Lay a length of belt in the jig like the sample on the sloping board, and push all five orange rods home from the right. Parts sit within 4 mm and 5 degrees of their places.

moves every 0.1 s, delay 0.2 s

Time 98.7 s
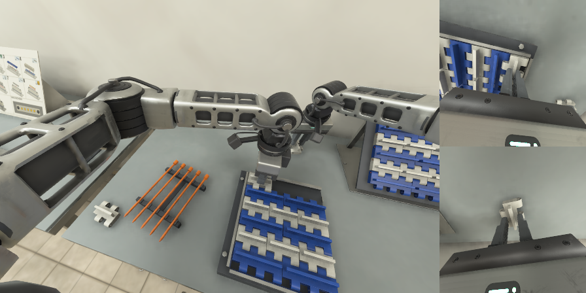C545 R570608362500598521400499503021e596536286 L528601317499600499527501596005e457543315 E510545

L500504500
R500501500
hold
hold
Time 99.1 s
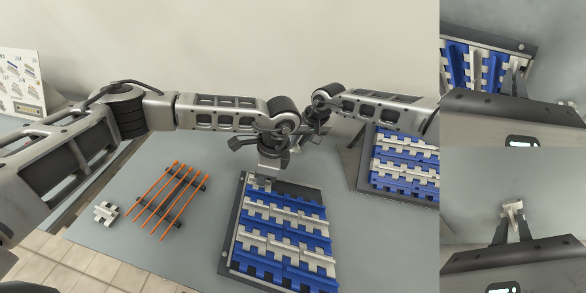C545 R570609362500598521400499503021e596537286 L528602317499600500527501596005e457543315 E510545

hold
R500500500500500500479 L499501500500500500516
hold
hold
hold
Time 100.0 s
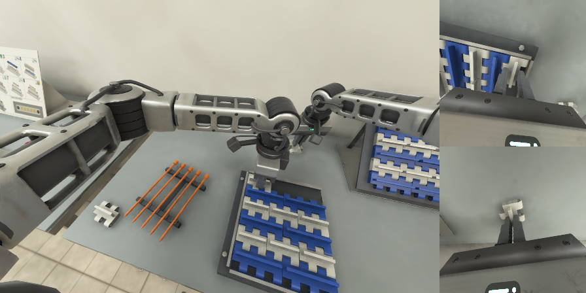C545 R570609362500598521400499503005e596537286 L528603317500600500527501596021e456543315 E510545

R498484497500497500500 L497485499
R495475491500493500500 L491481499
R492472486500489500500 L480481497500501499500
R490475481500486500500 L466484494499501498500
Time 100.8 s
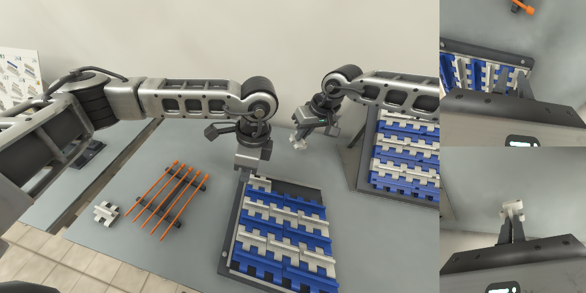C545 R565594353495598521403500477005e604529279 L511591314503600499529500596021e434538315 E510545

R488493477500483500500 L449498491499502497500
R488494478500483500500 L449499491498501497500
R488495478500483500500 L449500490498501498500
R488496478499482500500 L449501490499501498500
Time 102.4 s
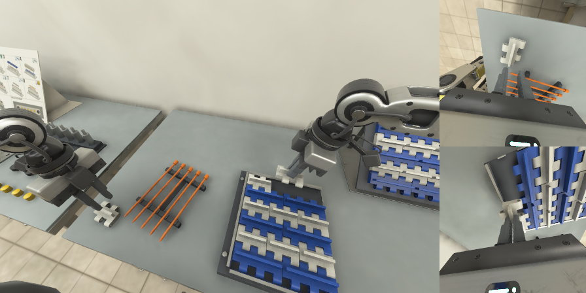C545 R545591314481598507469501405005e614528269 L426600298519598493536500593021e371529248 E510545

R500503499500499500500 L499504500
R500501500
hold
hold
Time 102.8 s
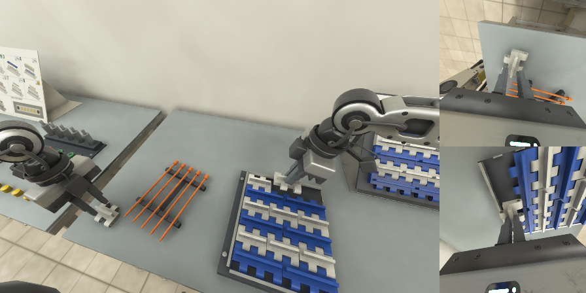C545 R544593312480598506473500404005e614529269 L424603298519598492537500593021e371529248 E510545

R500504500 L501502500
R499509500 L502505500
R500511500500501500500 L501507500
R500509501 L500506501
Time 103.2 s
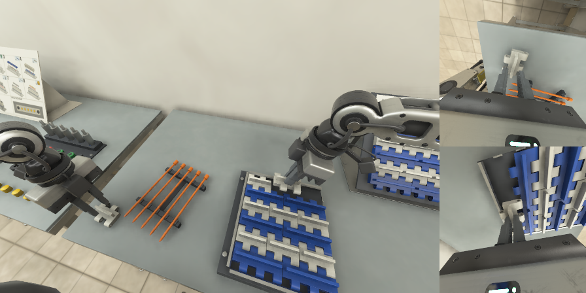C545 R544595312480598506473500404005e614530270 L425604298519598492537500593021e371529248 E510545

R500507500 L500505500
R500506500 L500506500
R500505500 L500505500
R500505500 L500504500
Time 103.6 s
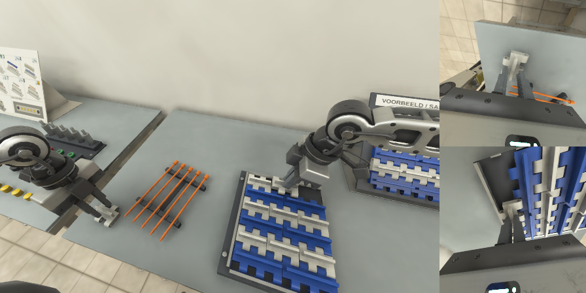C545 R544599312480598506472500404005e614531270 L425607298519598492537500593021e371529249 E510545

R500505500 L500504500
R500505500 L500504500
R500505500 L500503500
R500504500
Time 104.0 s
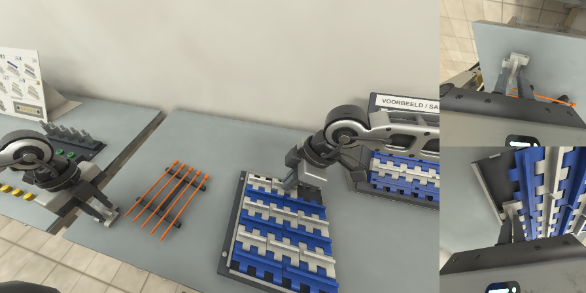C545 R544601312480598506472500404005e613532270 L425609298519598492537500593021e371529250 E510545

L500501500
hold
hold
hold
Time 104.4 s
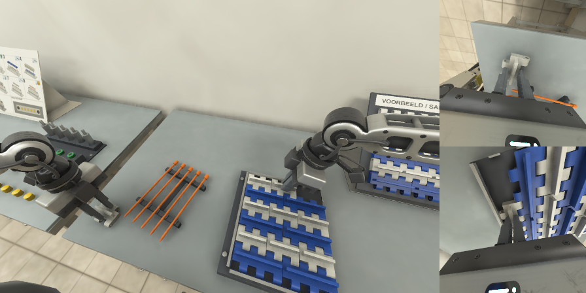C545 R544602312480598506472500404005e613533270 L425609298519598492537500593021e371530250 E510545

R500501500500500500516 L500500500500500500479
hold
hold
hold
R500498500 L500496500
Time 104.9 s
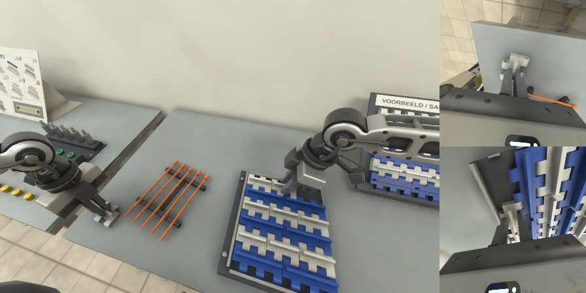C545 R544602312480598506472500404021e613533270 L425609298519598492537500593005e371530250 E510545

R500496500 L501491500
R500493500 L508484501
R500489500 L520478502
R501484499500499500500 L532476502500499500500
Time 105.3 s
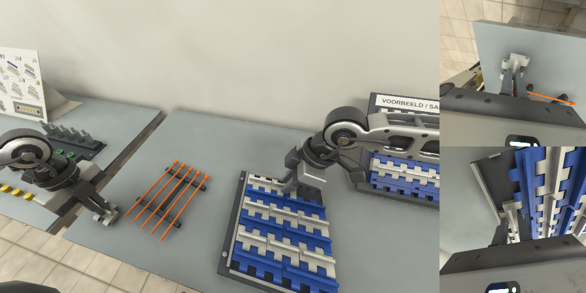C545 R544600312480598506472500404021e614532270 L426605298519598493536500593005e371529250 E510545

R504480498500498499500 L542478503
R509478494499496499500 L548482503
R515479490499493498500e509487487 L550486503499499499500e515511549
R520482487499491498500 L551489504e521508552
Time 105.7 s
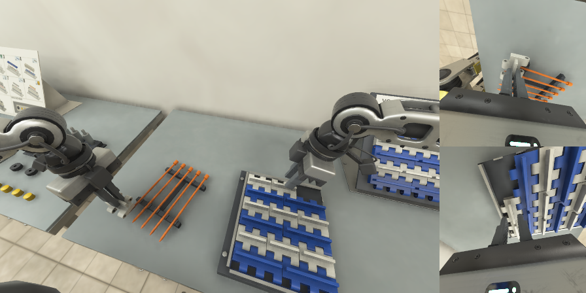C545 R546592311481598505475500403021e615529268 L443596299519598493536500593005e374534263 E510545

R522485485499490498500 L551490504500499500500
R524488485500490497500 L552492503500498500500
R524491485500490497500 L552493503
R523493484499489497500 L552494504
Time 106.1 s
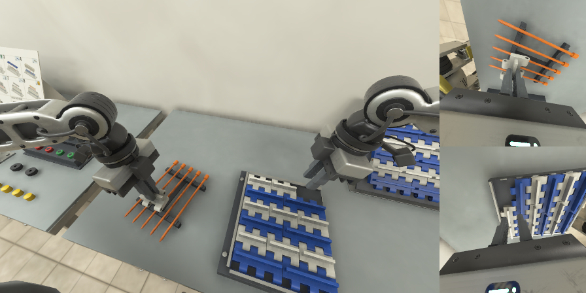C545 R555585305484599502490500401021e620525259 L466592301519598492534501594005e386538286 E510545

R523494484499489497500 L552495504501499500500
R524495485500490497500 L552496503e548502536
R524496485500490497500 L551496503500499499500e551498530
R524497485500489497500 L552497503500499499500
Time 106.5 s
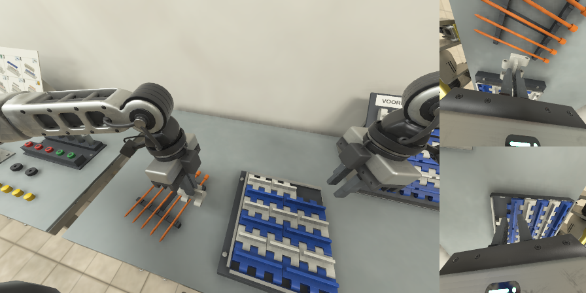C545 R566582298488599499506500400021e625526249 L489589303519598493533500595005e407540305 E510545

R524498485500489497500 L552498503500499500500
R524499485500490497500 L552498503500499500500
R523500485501490497500 L552499503500499499500
R523500485501489497500 L551500504501499499500
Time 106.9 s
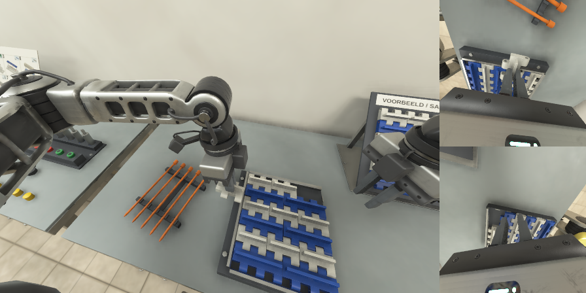C545 R576581291493600498522500402021e628527238 L512588304519598493531501595005e430539315 E510545

R523501485501489497500 L551501504501499499500
R523503486501490497500 L552502504
R521504487500491497500 L552502504500499500500
R518505489500493498500 L550504504
